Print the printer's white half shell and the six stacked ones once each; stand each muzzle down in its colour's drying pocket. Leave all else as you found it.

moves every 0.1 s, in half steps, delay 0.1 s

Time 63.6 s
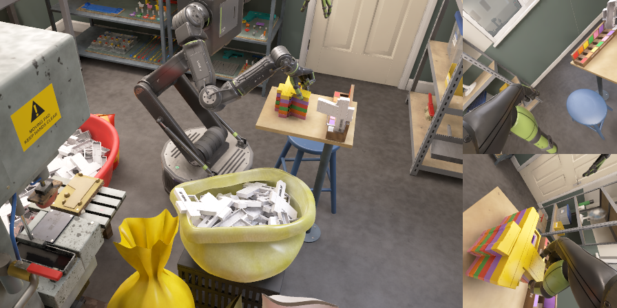C540 R587718601541588477549500587030t515515625i515577626m506543574r490540566l478539560e496713576 L608680715500600500412499548096t515512623i521394624m504394625r487393622l472396602e565660794

Rt501508499i501491499m500500499r500500499l501500499
Rt501517498i501484497m500500497r500500497l501500497
Rt501522496i502479495
R498496500m500500497r500500497l501500497
R498490500t502523495i503478495m500500497r500500497
R498480500m500500497r500500497l501500498
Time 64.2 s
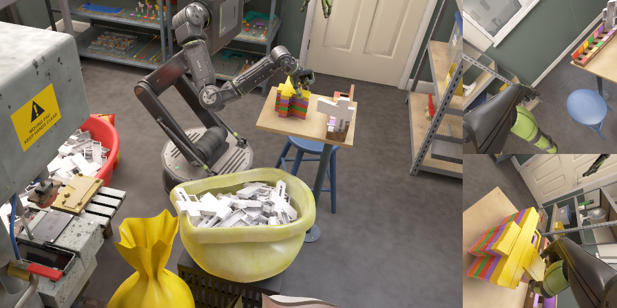C540 R587718601541588477549500587028t515517624i515575625m506543571r490540563l479539556e496713576 L607680715500600500412499548096t515512623i521394624m504394625r487393622l472396602e565660794

R498470500t501523495m500500497r500500497l500500498
R498464500
R498466500m500500497r500501497l500500498
R496476499
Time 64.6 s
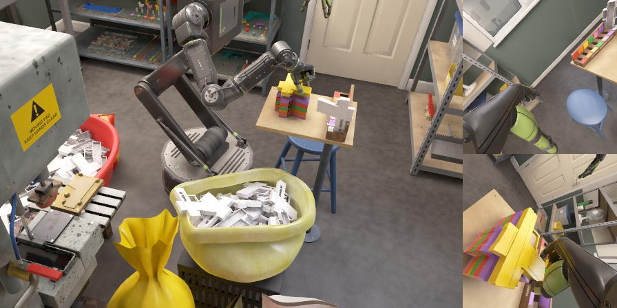C540 R587713601541588477549500587027t515517624i516576625m506544567r490540560l479539554e498711575 L608680715500600500412499548096t515512623i521394624m504394625r487393622l472396602e565660794

R496486499
Rt503522496m500501498r499501498l500501499
hold
hold
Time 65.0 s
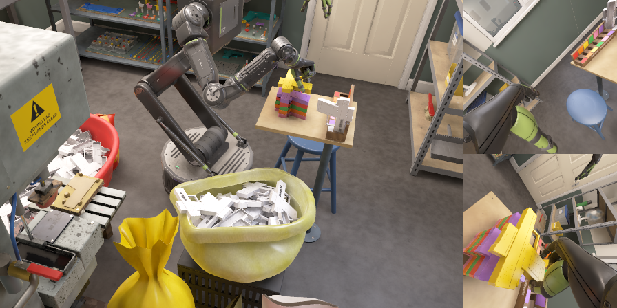C540 R587710601541588477549500587028t515517624i516575625m506544564r490541557l479540552e500709575 L608680715500600500412499548096t515512623i521394624m504394625r487393622l472396602e565660794

R492498484500508500500t502523495m500501499r500502499l500501499
R483496461500516500500
R469494433502528500500
R459494407502540500500
